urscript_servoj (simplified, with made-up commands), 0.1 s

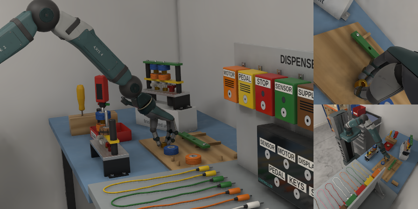R joints -2 49 91 4 0, 709 37 851, -1 0 -100, 100 3 -1, 14, tips 15 31 124, 21 60 125, 4 61 125. Torso joints 625. Base. Camera 59 -1483 1320, 38 90 -20, 92 -40 -6
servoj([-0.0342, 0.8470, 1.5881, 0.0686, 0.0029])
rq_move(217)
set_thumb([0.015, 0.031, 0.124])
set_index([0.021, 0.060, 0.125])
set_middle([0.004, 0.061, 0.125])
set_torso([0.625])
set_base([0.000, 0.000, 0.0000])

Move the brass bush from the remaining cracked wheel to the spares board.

servoj([-0.0343, 0.8518, 1.5918, 0.0557, 0.0034])
rq_move(218)
set_thumb([0.015, 0.030, 0.124])
set_index([0.021, 0.061, 0.125])
set_middle([0.004, 0.062, 0.125])
set_base([0.000, 0.000, 0.0002])
